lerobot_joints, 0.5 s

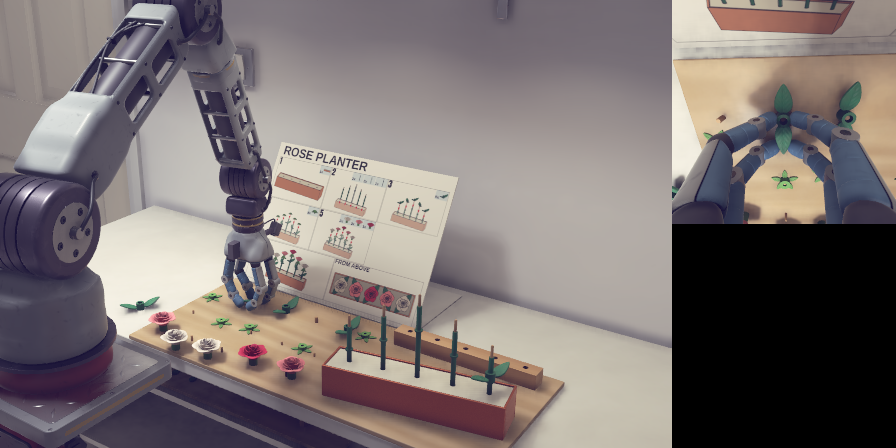R joints -11 53 104 0 23 102, 770 107 25, 0 0 -100, 0 -100 0, 12, tips 18 -14 146, 18 14 146, -18 11 145, -18 -13 145. Torso joints 499. Base. Camera -416 -927 802, 76 53 -37, 57 -82 0
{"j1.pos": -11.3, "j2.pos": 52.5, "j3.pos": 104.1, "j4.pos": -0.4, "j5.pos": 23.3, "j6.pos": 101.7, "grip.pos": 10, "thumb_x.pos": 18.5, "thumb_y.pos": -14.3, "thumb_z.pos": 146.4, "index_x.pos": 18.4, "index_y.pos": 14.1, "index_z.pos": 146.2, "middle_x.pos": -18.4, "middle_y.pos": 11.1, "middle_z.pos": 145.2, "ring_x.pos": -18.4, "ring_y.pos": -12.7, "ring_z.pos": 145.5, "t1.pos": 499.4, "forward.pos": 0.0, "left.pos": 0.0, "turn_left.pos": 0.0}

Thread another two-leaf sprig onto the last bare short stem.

{"j1.pos": -11.2, "j2.pos": 49.2, "j3.pos": 105.2, "j4.pos": -0.4, "j5.pos": 25.5, "j6.pos": 101.5, "grip.pos": 0, "thumb_x.pos": 18.4, "thumb_y.pos": -11.6, "thumb_z.pos": 145.4, "index_x.pos": 18.4, "index_y.pos": 10.3, "index_z.pos": 145.1, "middle_x.pos": -18.4, "middle_y.pos": 11.0, "middle_z.pos": 144.9, "ring_x.pos": -18.4, "ring_y.pos": -12.2, "ring_z.pos": 145.3, "t1.pos": 499.4, "forward.pos": 0.0, "left.pos": 0.2, "turn_left.pos": 0.0}
